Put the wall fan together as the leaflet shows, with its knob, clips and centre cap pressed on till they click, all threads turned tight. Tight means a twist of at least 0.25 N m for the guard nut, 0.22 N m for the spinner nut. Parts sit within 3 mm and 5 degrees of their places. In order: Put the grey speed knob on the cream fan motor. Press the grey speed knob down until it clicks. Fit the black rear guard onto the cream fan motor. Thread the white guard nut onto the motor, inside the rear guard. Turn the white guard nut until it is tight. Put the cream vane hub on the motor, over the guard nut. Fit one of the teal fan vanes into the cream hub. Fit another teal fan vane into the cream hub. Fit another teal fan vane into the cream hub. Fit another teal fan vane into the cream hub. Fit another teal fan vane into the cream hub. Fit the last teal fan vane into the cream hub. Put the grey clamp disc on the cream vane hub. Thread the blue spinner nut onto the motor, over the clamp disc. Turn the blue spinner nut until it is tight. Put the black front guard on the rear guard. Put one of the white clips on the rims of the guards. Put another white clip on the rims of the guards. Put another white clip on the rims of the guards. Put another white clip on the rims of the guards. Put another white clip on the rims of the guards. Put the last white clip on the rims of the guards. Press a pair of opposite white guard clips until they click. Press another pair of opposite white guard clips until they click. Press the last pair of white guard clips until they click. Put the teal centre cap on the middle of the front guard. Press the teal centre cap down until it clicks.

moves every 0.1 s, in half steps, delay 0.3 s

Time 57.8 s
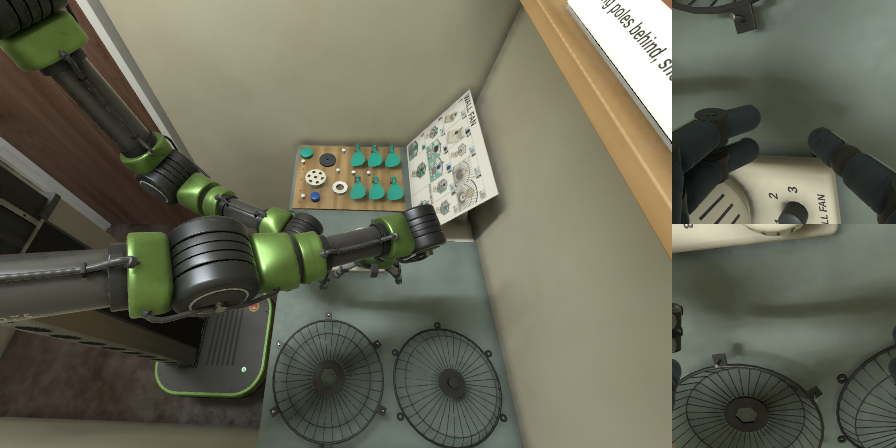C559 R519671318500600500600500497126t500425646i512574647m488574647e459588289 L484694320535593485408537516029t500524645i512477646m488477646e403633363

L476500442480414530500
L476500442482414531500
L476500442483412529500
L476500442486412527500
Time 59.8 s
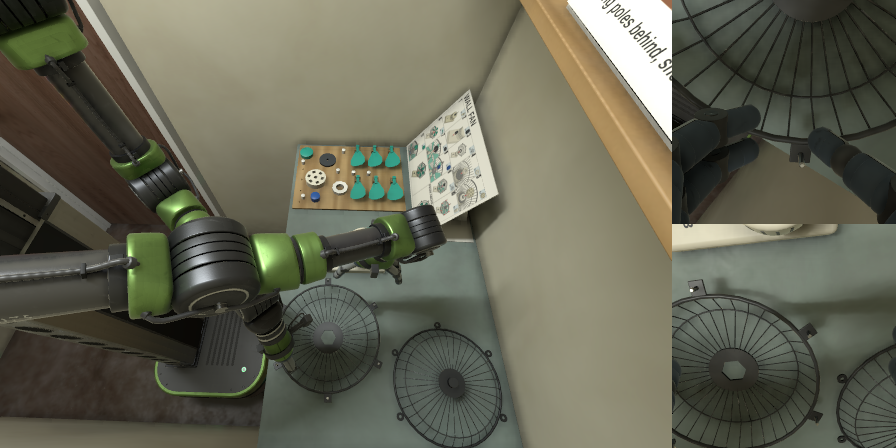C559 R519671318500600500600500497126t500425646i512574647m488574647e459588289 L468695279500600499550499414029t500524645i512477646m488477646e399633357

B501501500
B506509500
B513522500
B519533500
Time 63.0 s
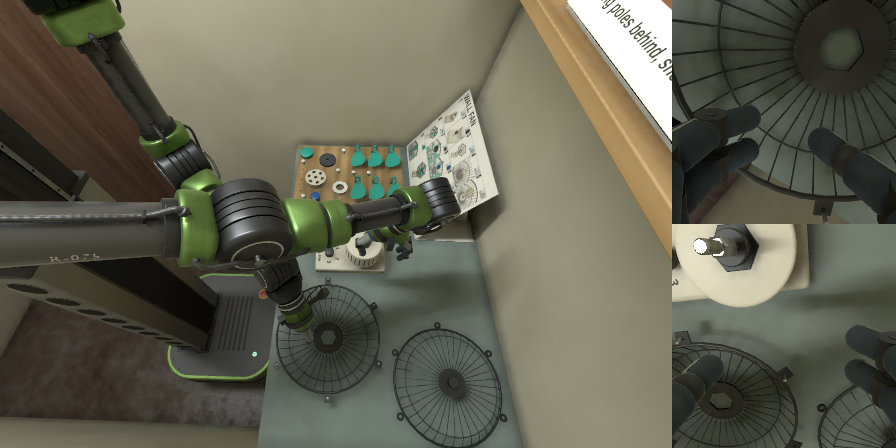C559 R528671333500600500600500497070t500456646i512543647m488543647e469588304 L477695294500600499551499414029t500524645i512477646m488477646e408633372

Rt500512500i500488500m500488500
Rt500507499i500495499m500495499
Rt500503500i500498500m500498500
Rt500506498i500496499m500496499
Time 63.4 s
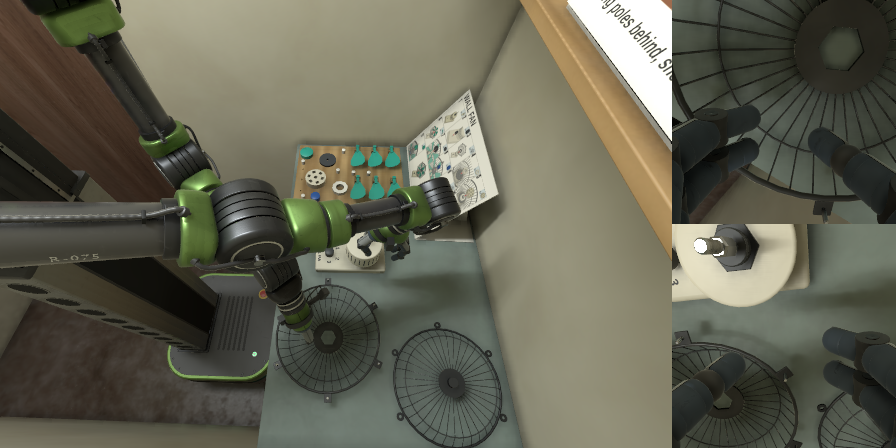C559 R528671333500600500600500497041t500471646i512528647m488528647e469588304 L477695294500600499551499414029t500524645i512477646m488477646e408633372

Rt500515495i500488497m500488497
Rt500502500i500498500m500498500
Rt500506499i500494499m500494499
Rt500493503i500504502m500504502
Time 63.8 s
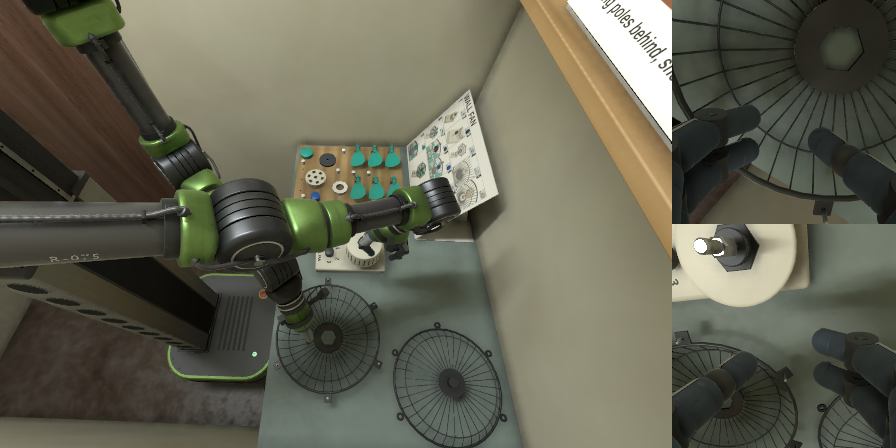C559 R528671333500600500600500497025t500480644i512522646m488522646e469588304 L477695294500600499551499414029t500524645i512477646m488477646e408633372

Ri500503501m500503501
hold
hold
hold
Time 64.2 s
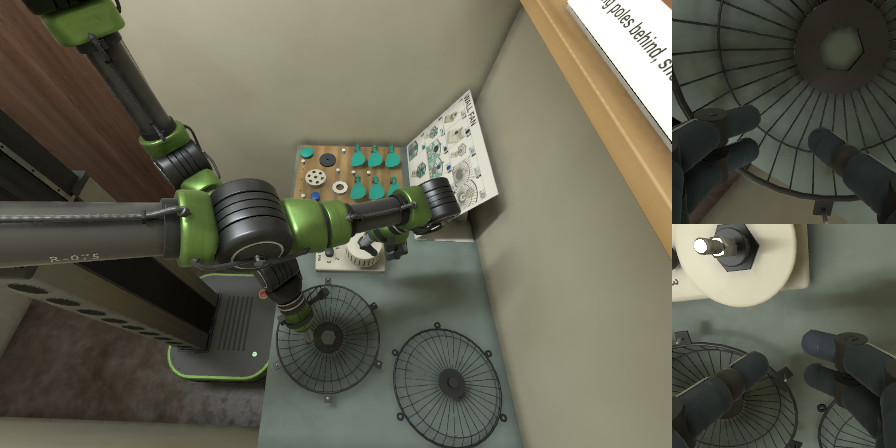C559 R528671333500600500600500497026t500478645i512521646m488521646e469588304 L477695294500600499551499414029t500524645i512477646m488477646e408633372

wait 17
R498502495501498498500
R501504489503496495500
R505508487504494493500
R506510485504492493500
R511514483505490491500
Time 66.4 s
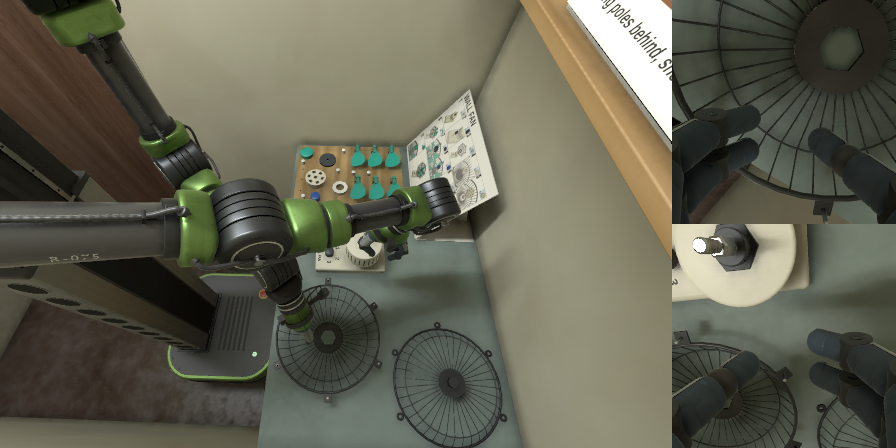C559 R529671332501600500600499498030t500476646i512523646m488523646e468588303 L477695294500600499551499414029t500524645i512477646m488477646e408633372

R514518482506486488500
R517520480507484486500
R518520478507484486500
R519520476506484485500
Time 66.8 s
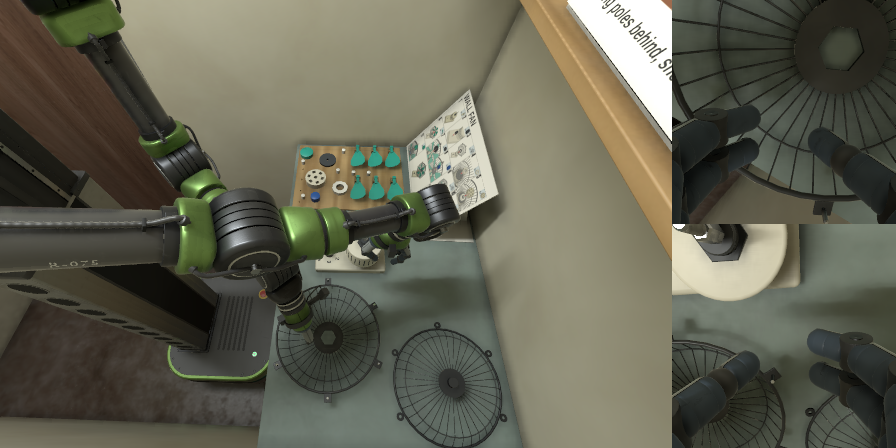C559 R531673330505600503600495503030t500476646i512523646m488523646e467591301 L477695294500600499551499414029t500524645i512477646m488477646e408633372

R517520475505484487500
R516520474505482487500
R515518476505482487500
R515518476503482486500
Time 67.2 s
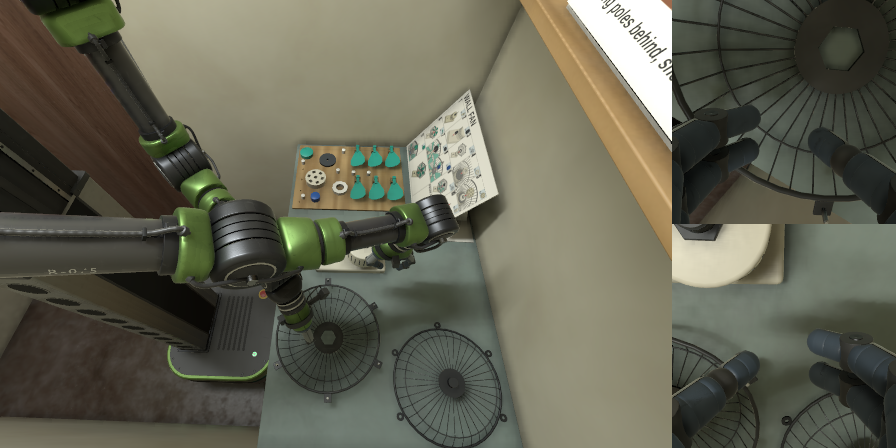C559 R534677326512599507598487512030t500476646i512523646m488523646e466594299 L477695294500600499551499414029t500524645i512477646m488477646e408633372

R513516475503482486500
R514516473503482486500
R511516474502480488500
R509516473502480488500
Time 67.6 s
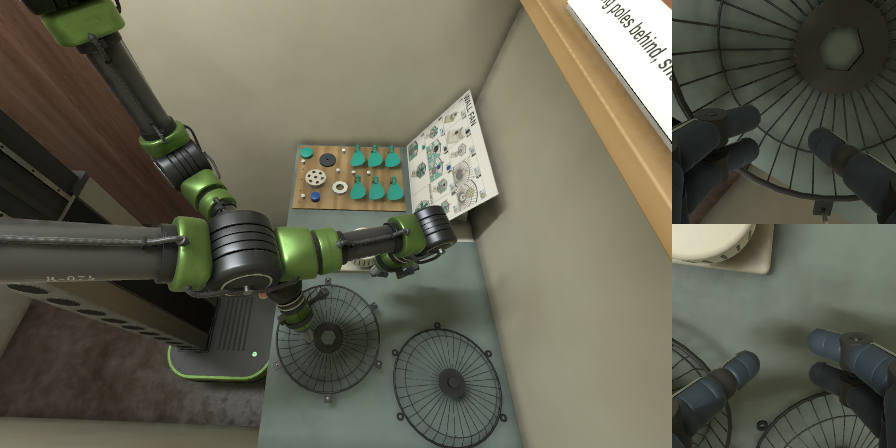C559 R537680323519598511595479521030t500476646i512523646m488523646e464597297 L477695294500600499551499414029t500524645i512477646m488477646e408633372

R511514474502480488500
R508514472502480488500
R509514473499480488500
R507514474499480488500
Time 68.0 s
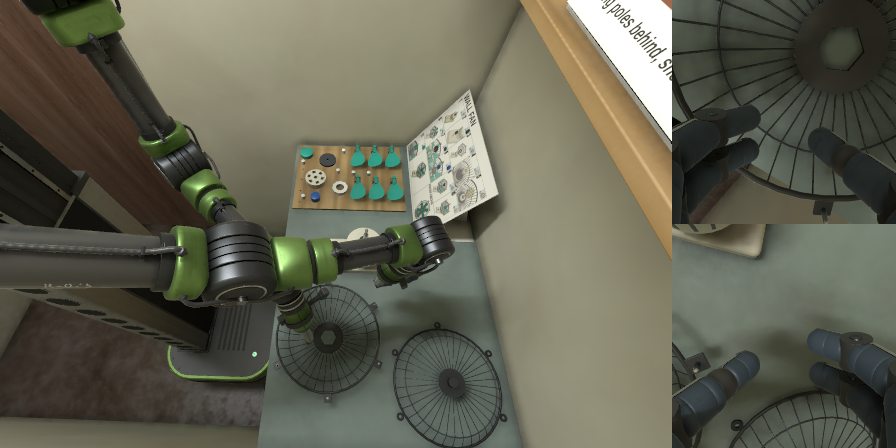C559 R540683318524596515591473531030t500476646i512523646m488523646e462601294 L477695294500600499551499414029t500524645i512477646m488477646e408633372

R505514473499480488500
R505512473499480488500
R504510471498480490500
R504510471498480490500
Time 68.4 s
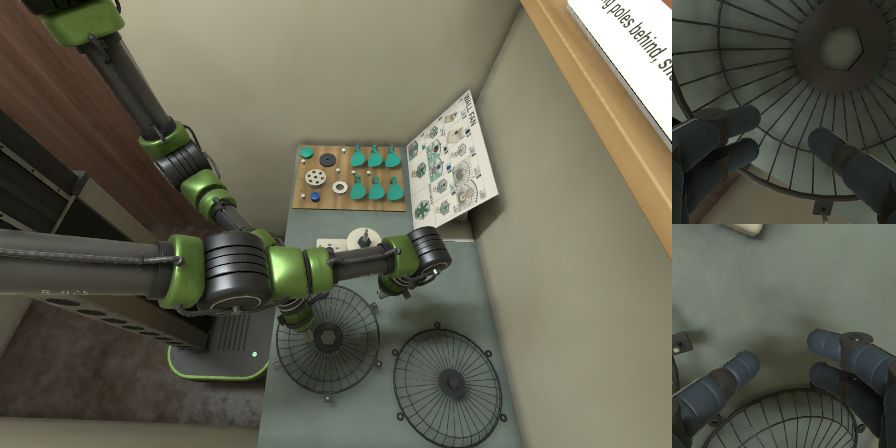C559 R542686314528594518585467541030t500476646i512523646m488523646e460604292 L477695294500600499551499414029t500524645i512477646m488477646e408633372

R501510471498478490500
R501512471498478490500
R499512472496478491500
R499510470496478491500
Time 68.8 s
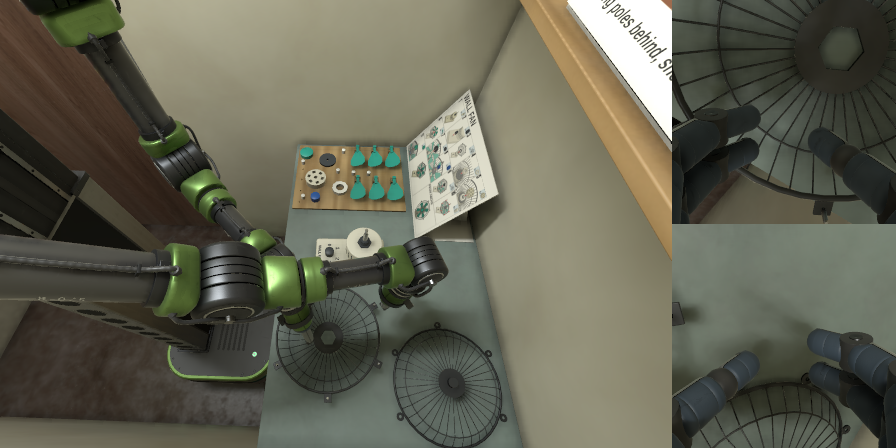C559 R543688310531593521578463551030t500476646i512523646m488523646e457607289 L477695294500600499551499414029t500524645i512477646m488477646e408633372

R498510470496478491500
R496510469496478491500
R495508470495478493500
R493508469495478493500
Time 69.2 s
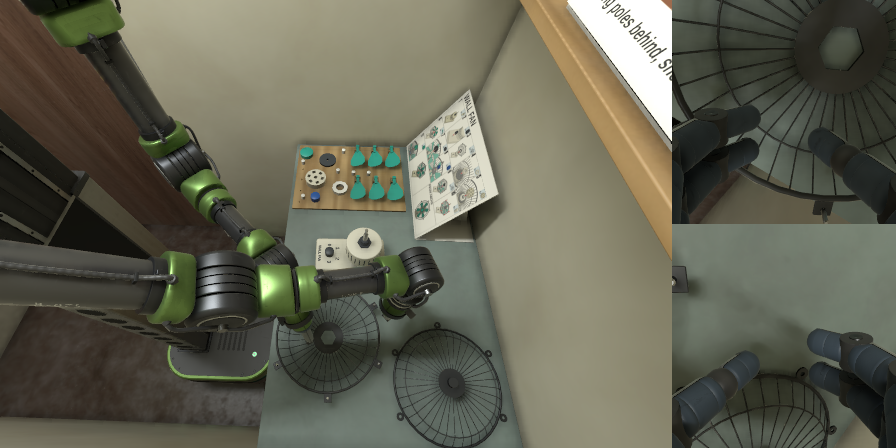C559 R543690305532592523569460561030t500476646i512523646m488523646e454610287 L477695294500600499551499414029t500524645i512477646m488477646e408633372

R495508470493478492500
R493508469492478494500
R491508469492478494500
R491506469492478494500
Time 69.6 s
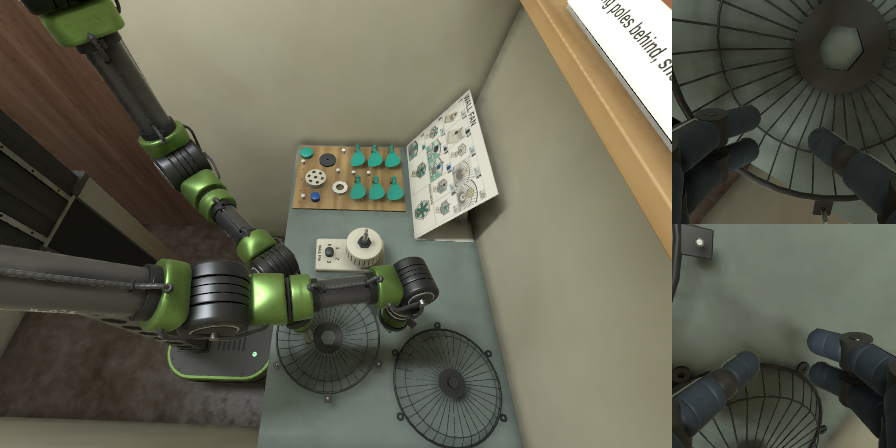C559 R543691300533591525559459570030t500476646i512523646m488523646e451613285 L477695294500600499551499414029t500524645i512477646m488477646e408633372

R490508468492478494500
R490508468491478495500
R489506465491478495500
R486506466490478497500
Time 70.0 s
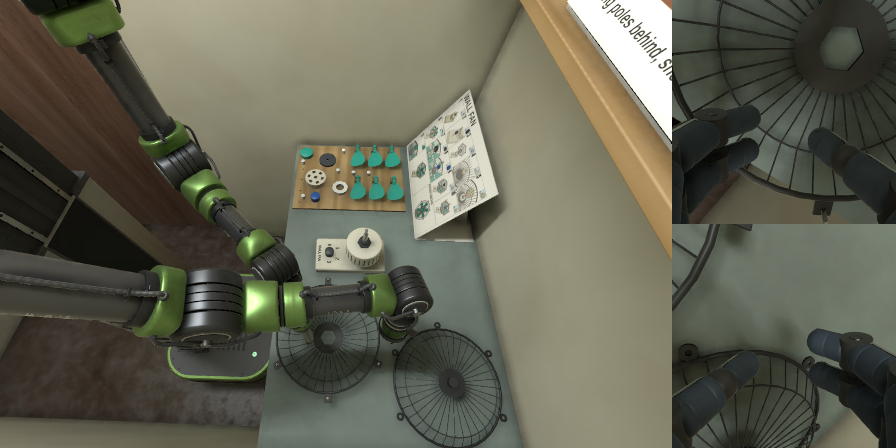C559 R542693295533591525549461578030t500476646i512523646m488523646e448616283 L477695294500600499551499414029t500524645i512477646m488477646e408633372

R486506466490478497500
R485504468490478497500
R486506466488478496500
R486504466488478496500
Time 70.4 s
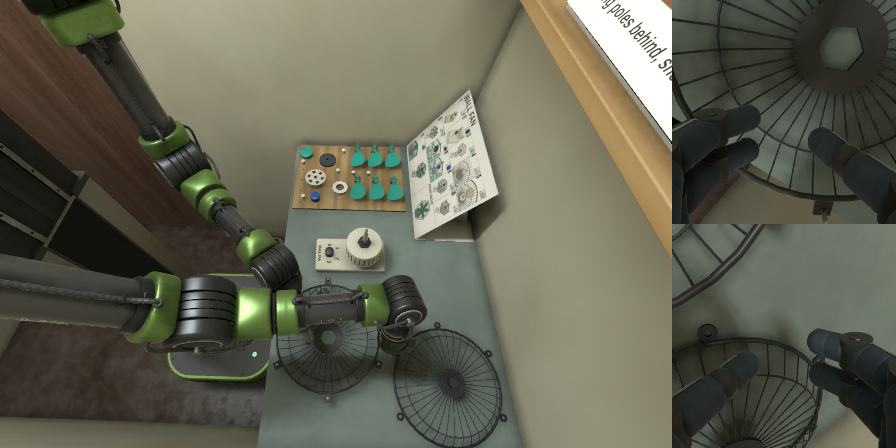C559 R540694289531592525538464585030t500476646i512523646m488523646e445618281 L477695294500600499551499414029t500524645i512477646m488477646e408633372

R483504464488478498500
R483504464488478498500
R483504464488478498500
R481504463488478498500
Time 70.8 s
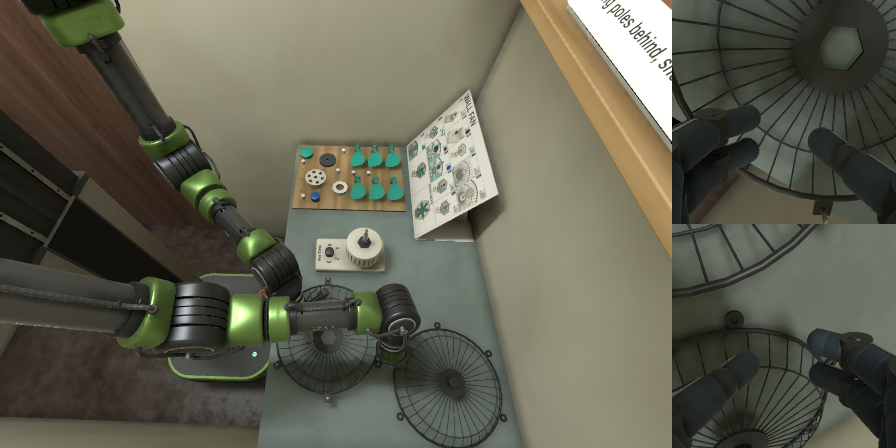C559 R538695284530593523526469591030t500476646i512523646m488523646e441621280 L477695294500600499551499414029t500524645i512477646m488477646e408633372

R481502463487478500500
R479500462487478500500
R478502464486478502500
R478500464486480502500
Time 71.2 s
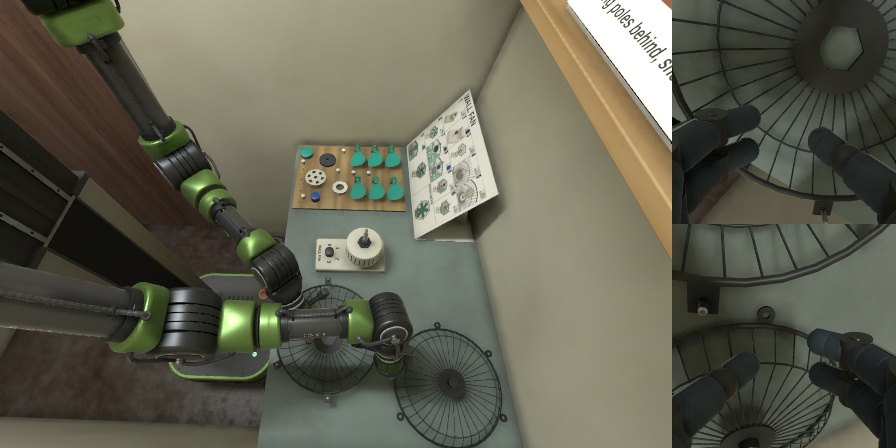C559 R535696277528594520514475596030t500476646i512523646m488523646e437623278 L477695294500600499551499414029t500524645i512477646m488477646e408633372

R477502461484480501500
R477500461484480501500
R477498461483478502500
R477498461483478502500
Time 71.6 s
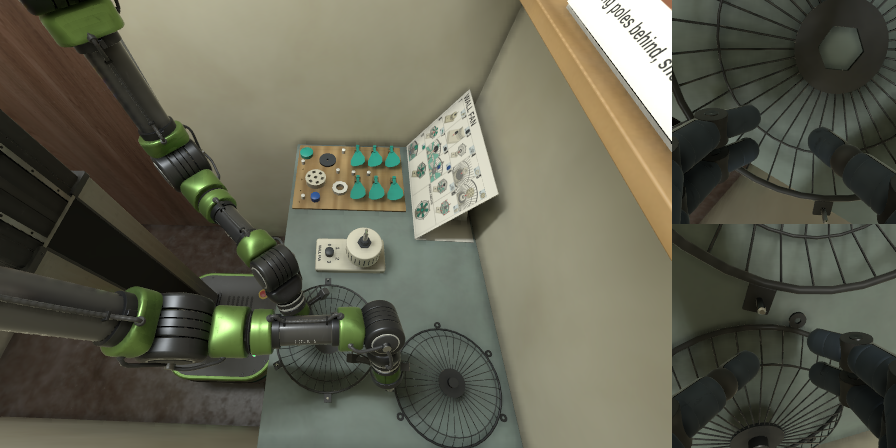C559 R532696271525596516503483598030t500476646i512523646m488523646e433625277 L477695294500600499551499414029t500524645i512477646m488477646e408633372

R475498460482480504500
R474498459482480504500
R473496461482480504500
R474494459482480504500
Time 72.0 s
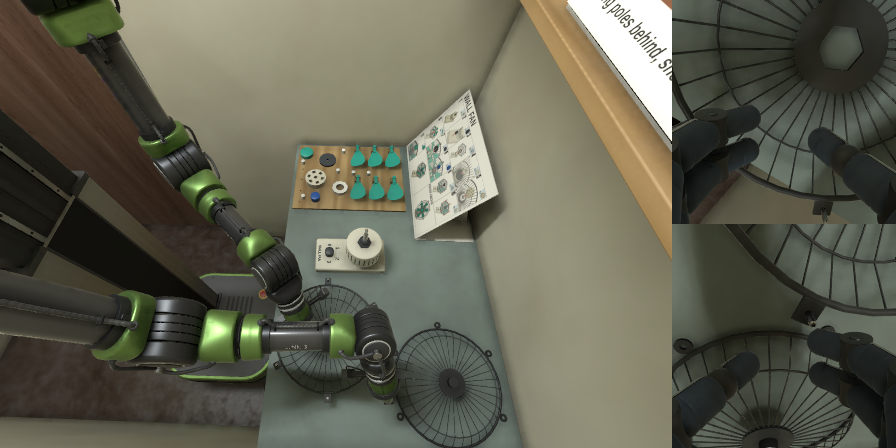C559 R529697265522597510491492599030t500476646i512523646m488523646e429627276 L477695294500600499551499414029t500524645i512477646m488477646e408633372

R473494461484480505500
R474494459484482505500
R473496461482482504500
R473496461482482504500
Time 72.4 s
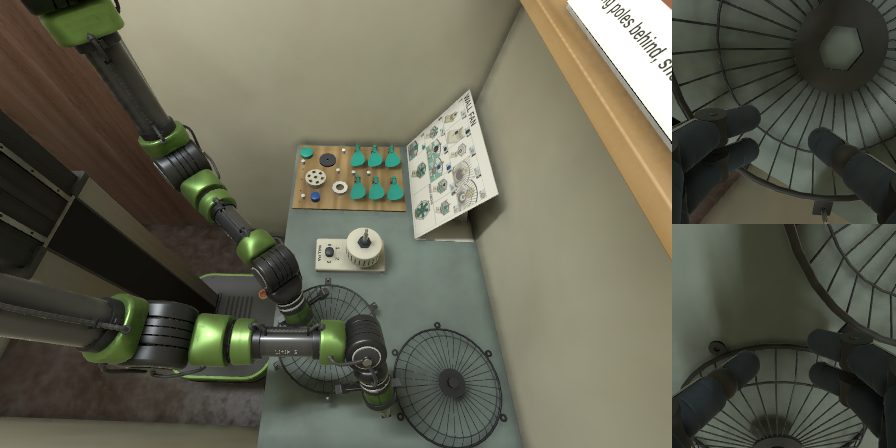C559 R524696258518598503480501598030t500476646i512523646m488523646e425629275 L477695294500600499551499414029t500524645i512477646m488477646e408633372

R475496462482482504500
R475496462485482503500
R473496461485484503500
R472494463482484504500
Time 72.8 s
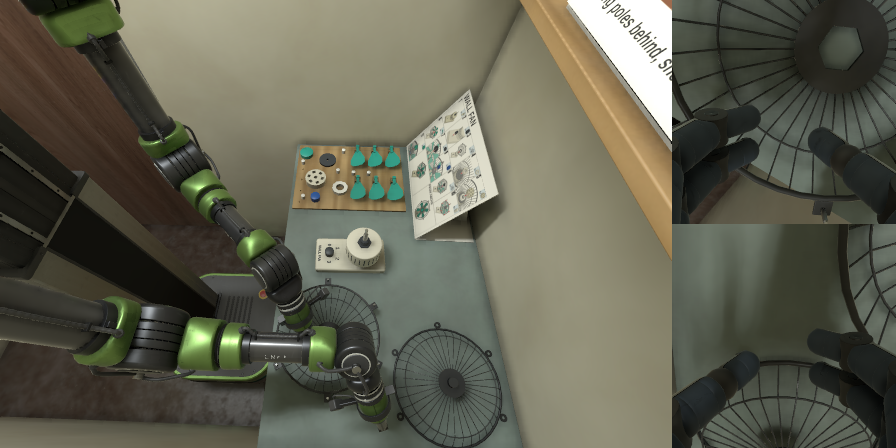C559 R520696251516599495470509595030t500476646i512523646m488523646e421630274 L477695294500600499551499414029t500524645i512477646m488477646e408633372

R472494463482484504500
R472492463482484504500
R473494466484484505500
R475494469487486504500
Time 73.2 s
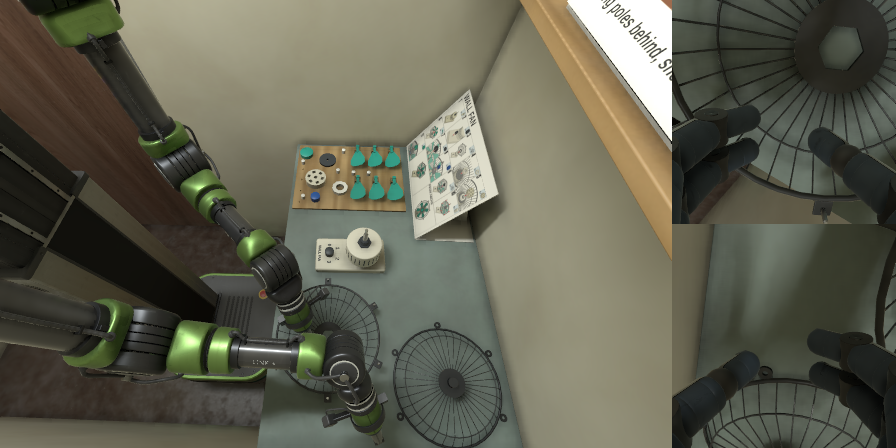C559 R516695245514598488461517591030t500476646i512523646m488523646e416631274 L477695294500600499551499414029t500524645i512477646m488477646e408633372

R481494476489490503500
R482496482490492502500
R485496485491492500500
R489496490
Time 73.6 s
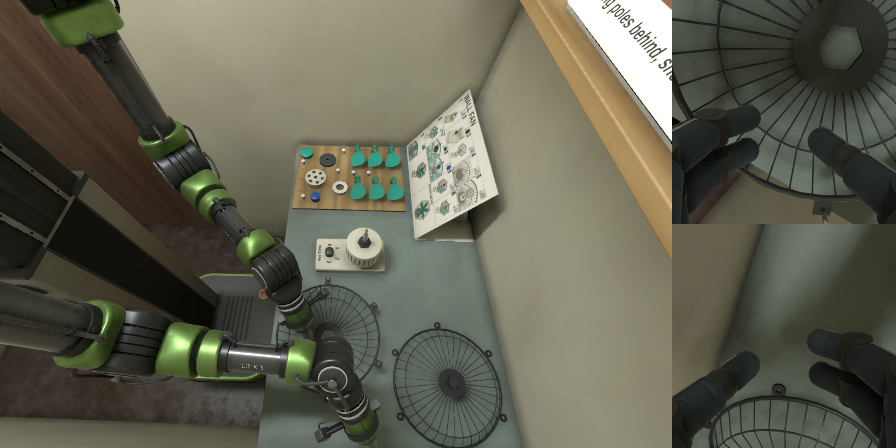C559 R512694239513597481454523586030t500476646i512523646m488523646e412632273 L477695294500600499551499414029t500524645i512477646m488477646e408633372

hold
R496498498
hold
hold
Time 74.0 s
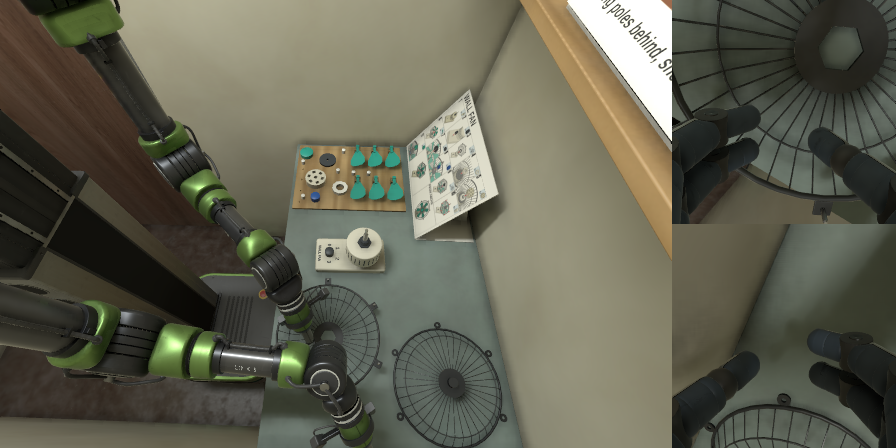C559 R511694237513597478451526583030t500476646i512523646m488523646e409633273 L477695294500600499551499414029t500524645i512477646m488477646e408633372

hold
hold
hold
R496496503
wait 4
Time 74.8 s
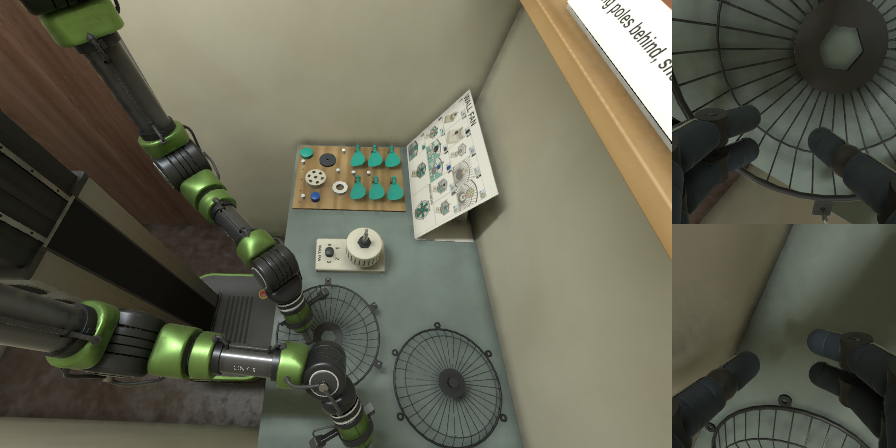C559 R511694237514597478451526583030t500476646i512523646m488523646e409633273 L477695294500600499551499414029t500524645i512477646m488477646e408633372

L499498502502500501500
hold
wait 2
R492498529500506500500 L501500523501504498500
R485498560500512500500 L507500548501508498500
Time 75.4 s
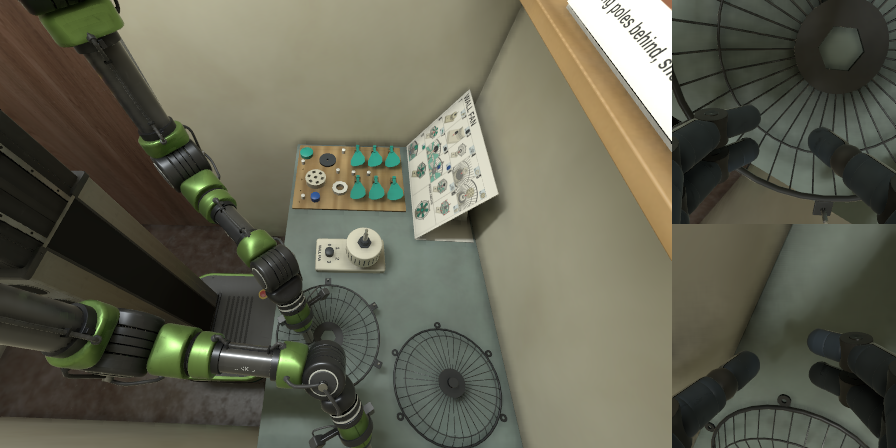C559 R511694237514597478451526583030t500476646i512523646m488523646e409633273 L478695294500600500551500414029t500524645i512477646m488477646e409632371

R477500592499520502500 L512500578500514500500
R473498610499524502500 L515498598500518500500
R475498604499524502500 L515498607500518500500
R480498587500520500500 L515498607500518500500
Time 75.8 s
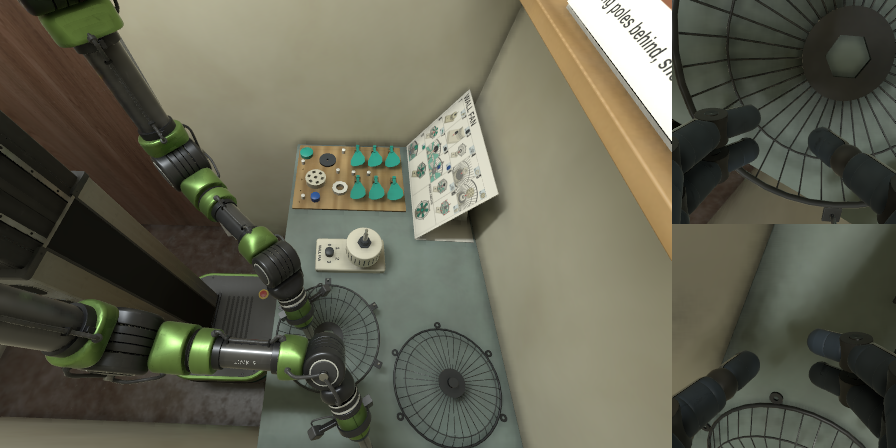C559 R509694244512597477455526586030t500476646i512523646m488523646e408633275 L479695300500600500548500412029t500524645i512477646m488477646e407633374

R487500556 L512498590500516500500
L511498571500514500500
L505500543
hold
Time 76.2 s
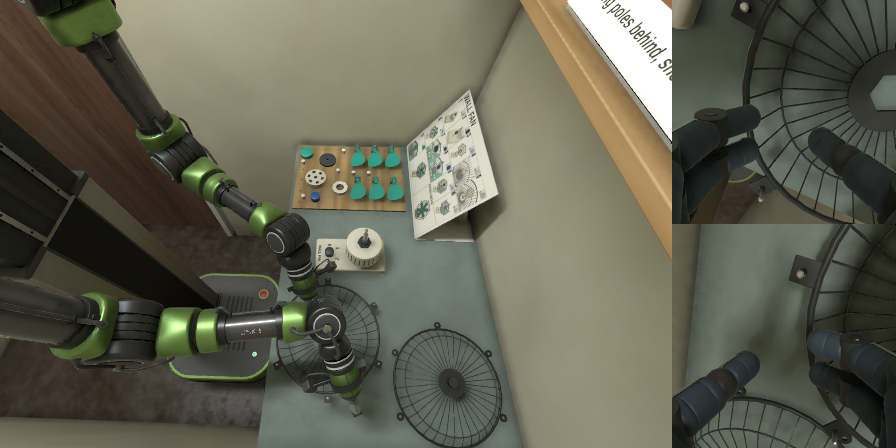C559 R506694259510596475465526590030t500476646i512523646m488523646e409633277 L481695316500600500539500408029t500524645i512477646m488477646e403634380

hold
hold
hold
R497518501 L499518502
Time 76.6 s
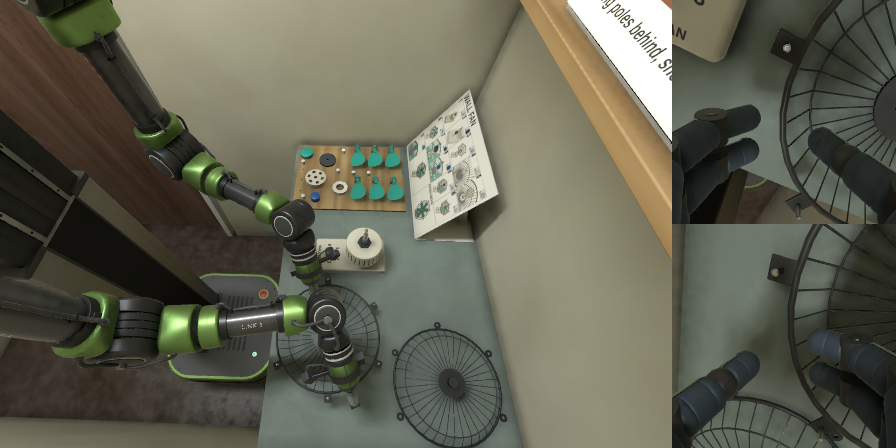C559 R505694260509597476466526590030t500476646i512523646m488523646e409633278 L482695321500600500535500406029t500524645i512477646m488477646e401634382

R498538499 L499538502
R498552499 L497552501
R498552499 L498554499
R497548501 L498548499
R497540501 L498540499
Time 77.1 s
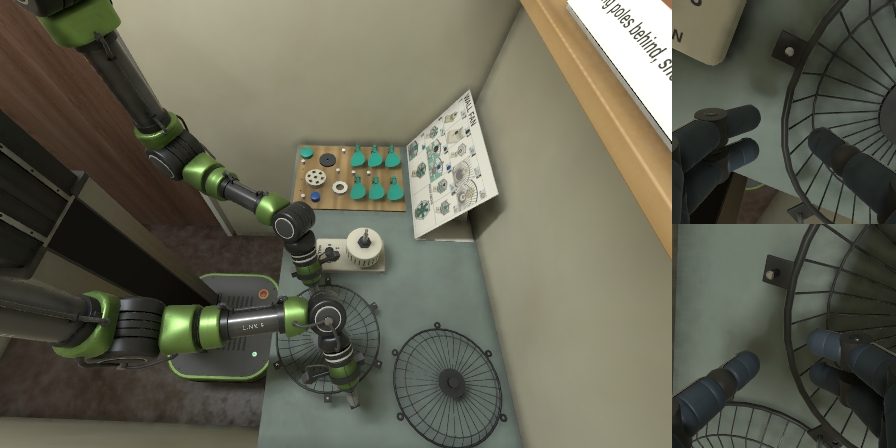C559 R505699260509597476466526590030t500476646i512523646m488523646e410633278 L482700322500600500535500406029t500524645i512477646m488477646e402634382

R497528501 L497526501
L497514501
hold
hold
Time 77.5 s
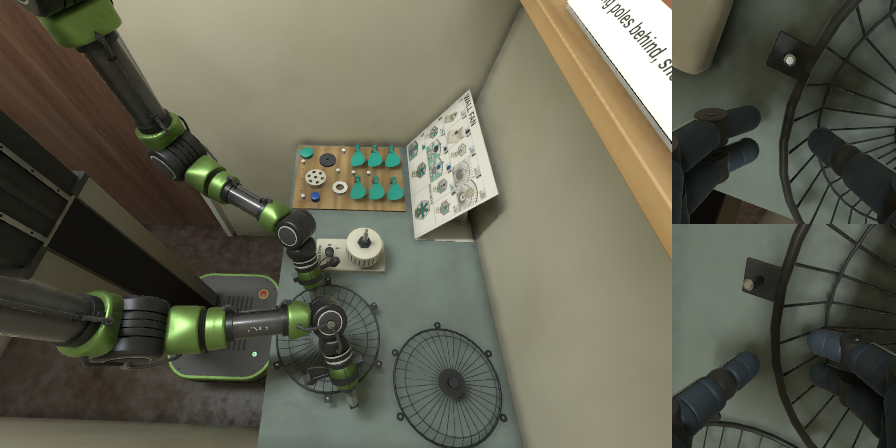C559 R505706260509597476466526590030t500476646i512523646m488523646e412632278 L482707321500600500535500406029t500524645i512477646m488477646e403634381

hold
Rt500505500i500496500m500496500 Lt500497500i500504500m500504500
Rt500506500i500495500m500495500 Lt500496500m500505500
Rt500506500i500495500m500495500 Lt500496500i500505500
Rt500506500i500495500m500495500 Lt500496500i500505500m500505500
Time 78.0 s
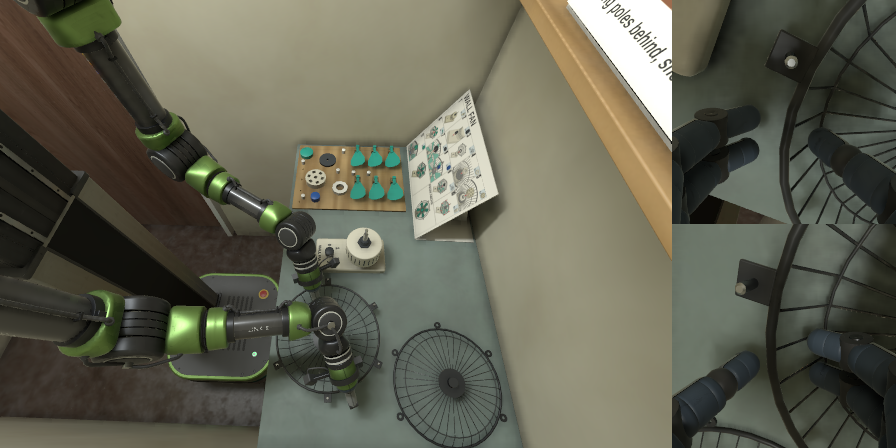C559 R505707260509597476466526590028t500477646i512522647m488522647e412632278 L482707321500600500535500406028t500523645i512478646m488478646e403634381

Rt500506500i500501500m500501500 Lt500496500i500504500m500505500
Rt500501500i500499500m500499500 Lt500496500i500505500m500505500
Rt500504498i500497499m500497499 Lt500496500i500505500m500505500
Rt500507496i500494498m500494498 Lt500496500i500505500m500505500
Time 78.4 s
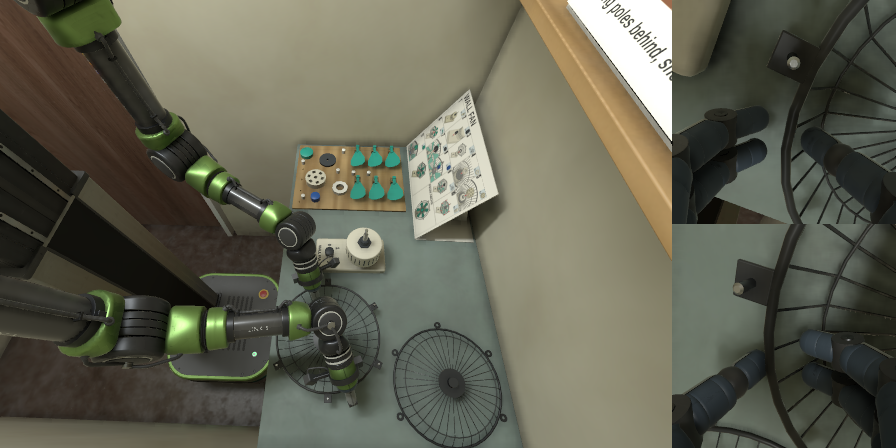C559 R505707260509597476466526590018t500484646i512518647m488518647e412632278 L482707322500600500535500406017t500518645i512484646m488484647e403634381

Rt500506497 Lt500496500i500505500m500505500
Rt500506497 Lt500496500i500505500m500505500
Lt500496500i500505500m500505500
Lt500496500i500505500m500505500
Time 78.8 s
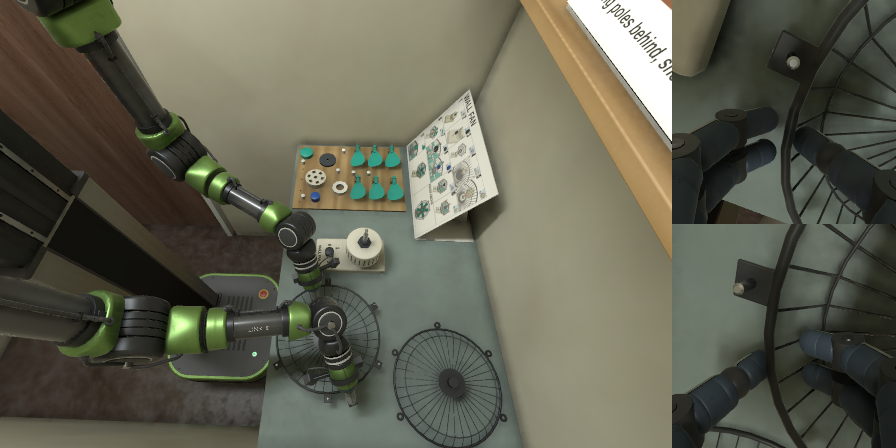C559 R505707260509597476466526590017t500484645i512518646m488518646e412632278 L482707321500600500535500406007t500513645i512489647m488490647e403634381

R498498499 Lt500496500i500504500
R498492499 L499492502t500496500
R498486499 L499486502t500498499i500502499m500502499
R498472499 L499472502t500495498i500505498m500505498
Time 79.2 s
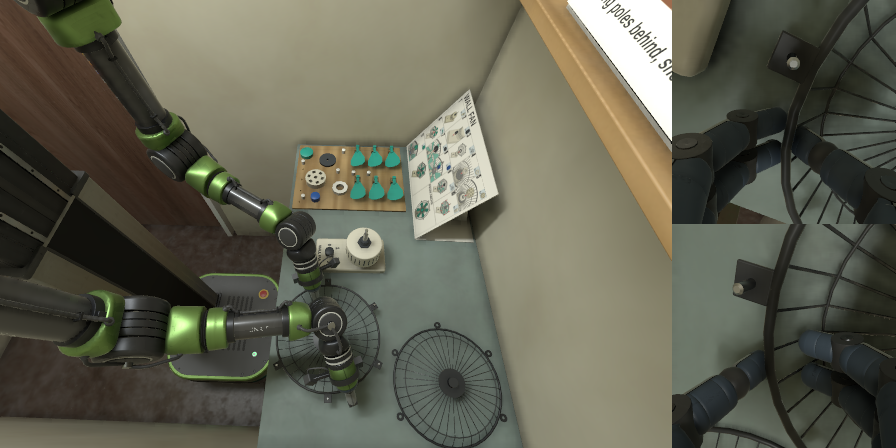C559 R505707260509597476466525591016t500484645i512518646m488518646e412632278 L482707321500600500535500406000t500509645i512495647m488495647e403634381

R499460502 L498460499t500494497m500505498
R499448502 L497448501
R497444501 L497444501m500504499
R497450501 L497448501
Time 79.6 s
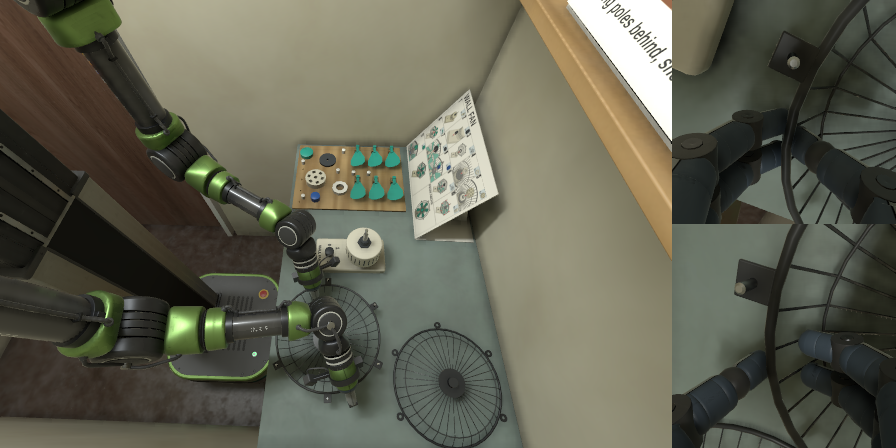C559 R505703260509597476466525591016t500485645i512517646m488517646e411633278 L482704322500600500535500406000t500507645i512498646m488498646e402634381

R498460499 L499460502
R498476499 L498474499
Li500504499
Lm500503498
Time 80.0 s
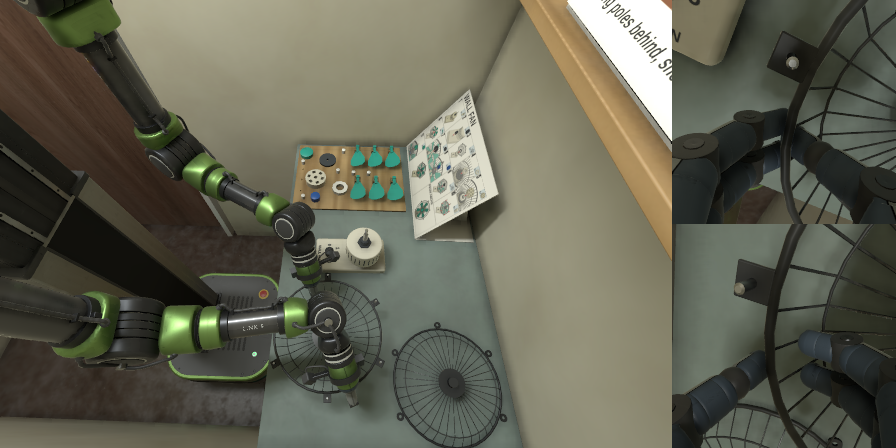C559 R505696260509597476466525591016t500484645i512517646m488517646e409633278 L482696322500600500535500406000t500507645i512498646m488499646e401634382

hold
Lt500494498
hold
R503488513 L503488513
R509470530 L511470531i500504498m500504498
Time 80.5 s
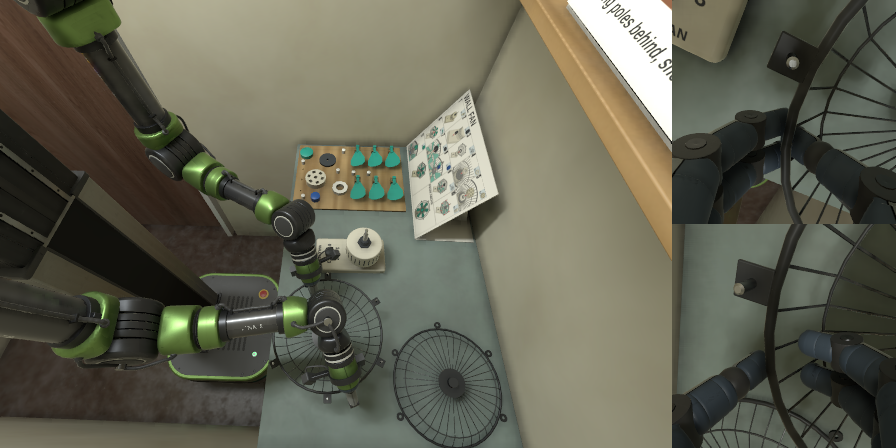C559 R505694260509597476466525591016t500484645i512517646m488517646e409633277 L482695321500600500535500406000t500507645i512498646m488499646e402634382

R519450550 L521448551
R525434565 L526434567
R529426576 L530424576
R531420579498502499500 L531420579503502499500
R531420579 L533418580
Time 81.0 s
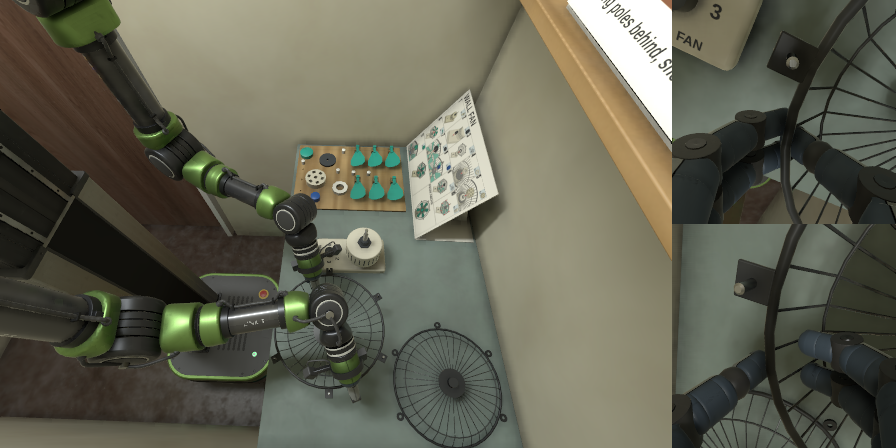C559 R507690264509597476466525591016t500484645i512517646m488517646e412632279 L484690326500600500535500406000t500506645i512498646m488498646e401634383

R531420579500502500500 L533418580
R530420581 L532420582
R530422581 L534422583
R533426585 L535426585
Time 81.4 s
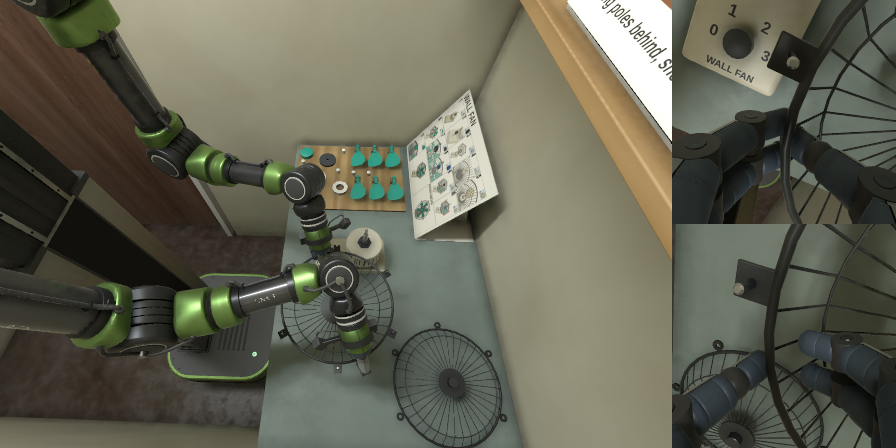C559 R512677277509597476467526591016t500484645i512517646m488517646e419630283 L490678339500600500535500406000t500506645i512498646m488499646e403634383

R535434590498502499500 L536434591502502501500
R536446595 L538444596
R539458599 L540458602
R540470602500502500500 L543470603500502500500
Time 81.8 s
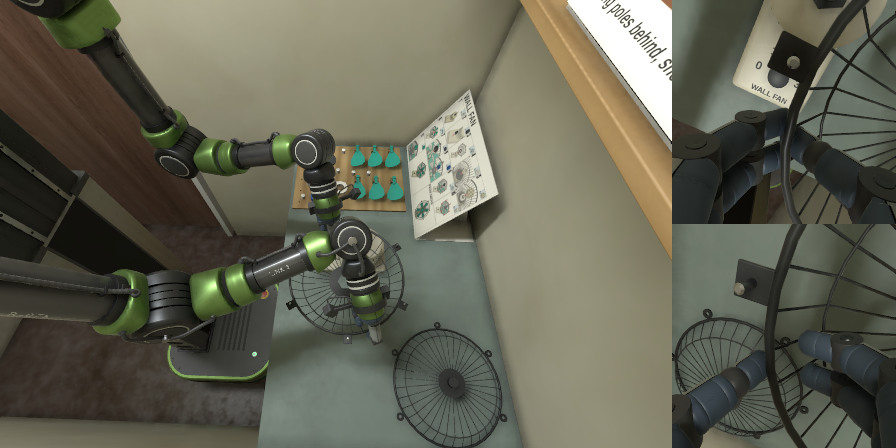C559 R518665290509597476467525591016t500484645i512517646m488517646e428626290 L496666352500600501534500406000t500506645i512498646m488499646e408634383

R541482604 L544482606
R537490598 L541490600
R530494585 L534494587
R521496560 L523496564
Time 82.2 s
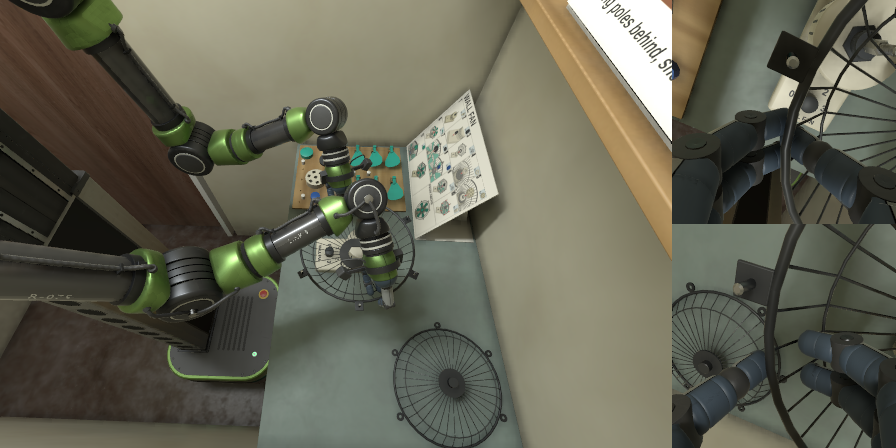C559 R524659306508597476468525591016t500484645i512517646m488517646e438619299 L503660368500600501533500406000t500506645i512498646m488499646e416632386

R511496535 L513496536
hold
hold
hold
